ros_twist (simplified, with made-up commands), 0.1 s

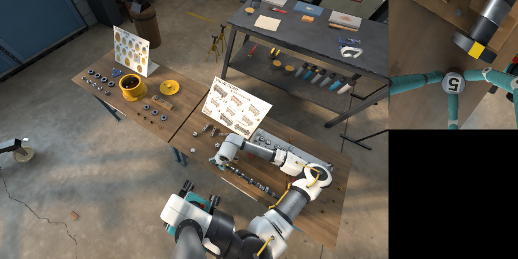R 374 -4 25, 4 5 -100, -99 11 -4, 31, tips 0 -22 200, 20 12 200, -18 10 200. Base. Camera 92 23 1014, 39 21 -90, 46 -89 0

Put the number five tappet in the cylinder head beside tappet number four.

twist: {linear: {x: 0.000, y: 0.000, z: 0.000}, angular: {x: 0.00, y: 0.00, z: 0.00}}
gripper: {position: 0.013}
thumb: {thumb_x: 0.000, thumb_y: 0.084, thumb_z: -0.038}
index: {index_x: -0.095, index_y: -0.054, index_z: -0.057}
middle: {middle_x: 0.094, middle_y: -0.054, middle_z: -0.054}
cmd_vel: {linear: {x: 0.000, y: 0.000}, angular: {z: 0.00}}
